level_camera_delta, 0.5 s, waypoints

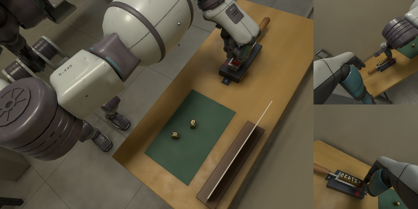R 136 496 403, 1 100 1, 70 0 -71, 0, tips 21 49 153, 26 65 155, 9 55 85. L 119 329 640, 0 100 0, -77 0 63, 119, tips 21 14 152, 30 -128 154, 6 -130 154. Camera 582, -16 87 46, 98 18 0

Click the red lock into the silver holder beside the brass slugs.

R498506500500500500500t500502499i500497499m500500500 L500500500t500500500i500499500
